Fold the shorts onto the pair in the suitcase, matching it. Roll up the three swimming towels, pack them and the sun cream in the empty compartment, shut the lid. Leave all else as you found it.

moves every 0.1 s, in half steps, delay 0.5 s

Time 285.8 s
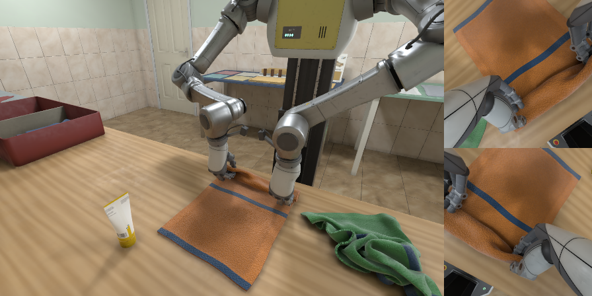C527 R508609421541568561462574444007t516538634i524561635m506562635r489556631e466540488 L548609394541568561538426556015t516465635i525434636m507433636r488434632e607499364

L512490515471500519500e532514499
L510492516471500521500e533524503
L509494514471500521500
L510498516471500521500
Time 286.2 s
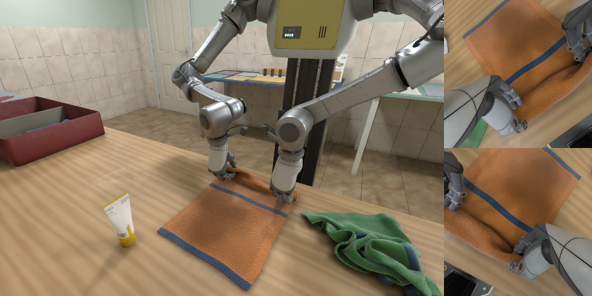C527 R508609421541568561462574444007t516538634i524561635m506562635r489556631e466540488 L549608395538574555542433562030t515472635i525426636m507426636r488425632e611498363

L510502516471500521500
L510504516471500519500
L510512516469500520500e514550523
L512522515469500521500e512556528
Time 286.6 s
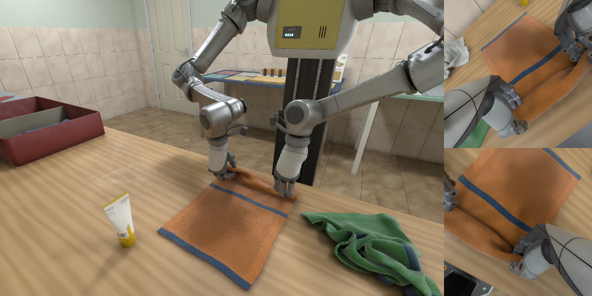C527 R508609421541568561462574444007t516538634i524561635m506562635r489556631e466540488 L550606397527589538550454573034t514474634i525424636m507424636r488424632e618501362

L509528514474500518500e508554529
L508530512477500514500e506548528
L505524509483500512500
L505516507488500508500
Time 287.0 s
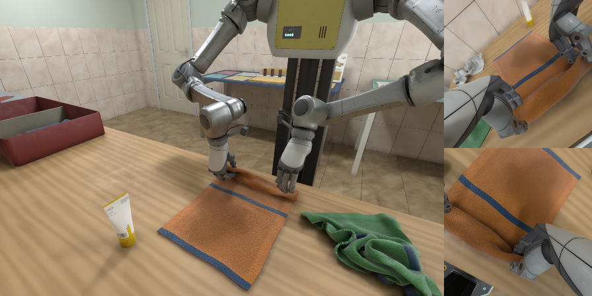C527 R509609421541568561462574444007t516538634i524561635m506562635r489556631e466540488 L551606399510598514555482581034t514474635i525424636m507424636r488424632e624511366

L504510505493500505500
hold
Li500500499m499501500
Lr501500499
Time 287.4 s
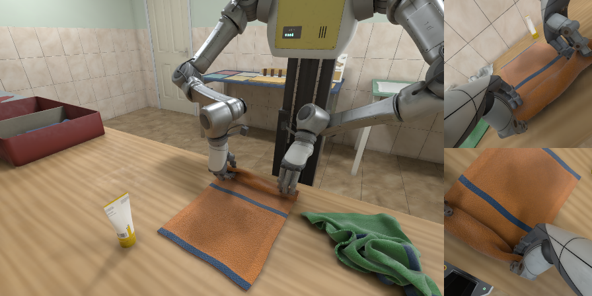C527 R508609421541568561462574444007t516538634i524561635m506562635r489556631e466540488 L552611401496600494556507583034t514474635i525424636m507424636r488424632e626522372

Lt500497500i500503500m500502500r501502499
L502502499498500501500t501494500i500504500m500505500r500505500
L503502497t501494500i500504500m500505500
L501502497498500501500t501495500i500506500m500506500r500504500
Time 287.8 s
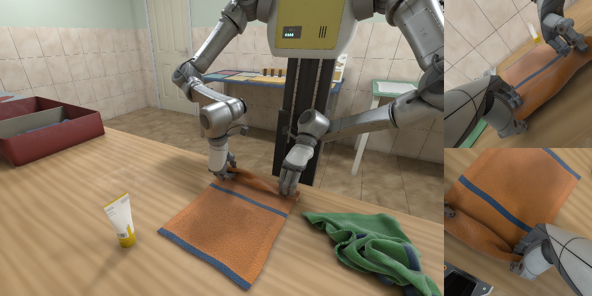C527 R508609421541568561462574444007t516538634i524561635m506562635r489556631e466540488 L553613401492599488556514582034t514474635i525424636m507423636r488424632e627526374

L501502496496500501500t501495500m500506500r500505500
L501502496496500501500t501495500i500505500m500506500r500505500
L499502496496500501500t501495500i500506500m500506500r500505500
L499502496496500501500t501495500i500506500m500506500r500505500
L499502496496500501500t501495500i500506500m500506500r500505500
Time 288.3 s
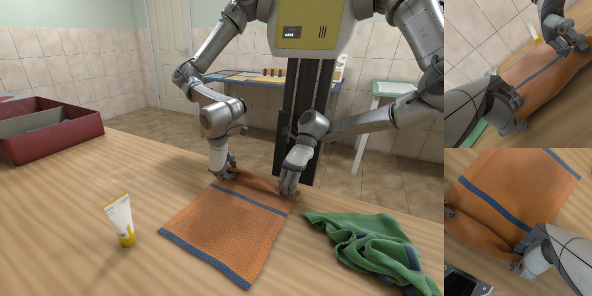C527 R508609421541568561462574444007t516538634i524561635m506562635r489556631e466540488 L553613401491599487555516582027t515470635i525427635m506427636r489427631e627526374

L499504496496500501500t501495499i500507499m500506499r500505500
L499504496496500501500t501494499i500507499m500507499r500505500
Lt500498499i500507499m500507499r500505500
L501502497498500501500r500505500
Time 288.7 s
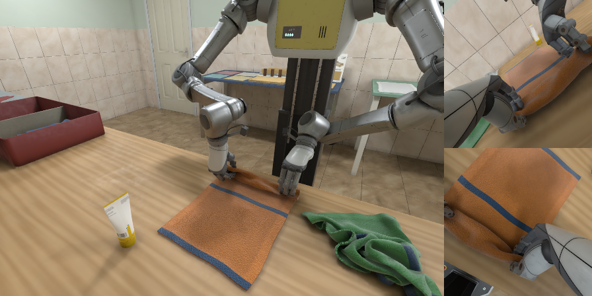C527 R508609421541568561462574444007t516538634i524561635m506562635r489556631e466540488 L552613400489598484555519581016t516464635i525432636m507433636r489433631e627527375

Li499506500m500501499r500506500
Li499506499r500506500
L502504499500500500500i499507498r500505499
Lt502485495i498508496m499506498
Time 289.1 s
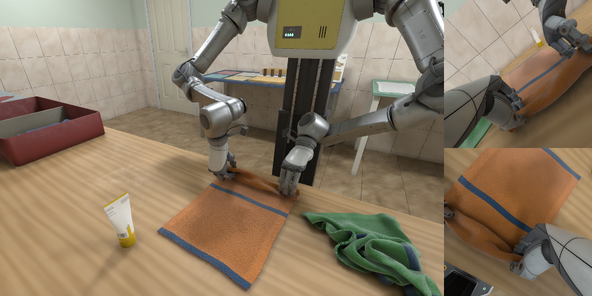C527 R509609422541568561462574444007t516538634i524561635m506562635r489556631e466540488 L551613398487597481555523580008t516462635i525439636m507438636r489439631e626528375

Lt504469488i496516493m499510496
Lt506456477i494523487m499514493
Lt506457477
Lt506458477m499514493
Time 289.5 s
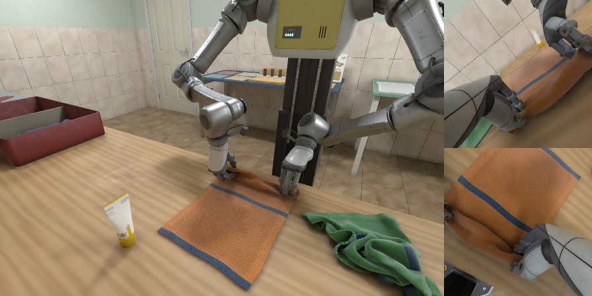C527 R508609421541568561462574444007t516538634i524561635m506562635r489556631e466540488 L551613398486597480555524580006t516464635i525443636m507440636r489445632e627528376

Lt506458477i494524487
Rt500505499i500498499m500499500 Lt506458477e494494496
R499498498t502518493i499490496m500495498 L503500497505498496500t506458477m501514493
R497496497t504532485i497483492m500491496 L501496496510498492500t506458477i494525487
